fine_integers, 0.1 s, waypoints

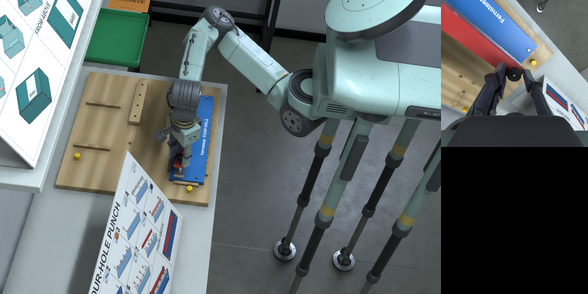R 555 156 944, 0 0 -100, -65 76 0, 35. Base. Camera 483 1234 2311, -2 -64 -77, -99 -9 10
55450,15593,94388,-10904,29447,-9,3474,0,0,0

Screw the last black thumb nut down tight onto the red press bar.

55406,15588,94389,-17077,26338,-32,1379,-12,-2,-1
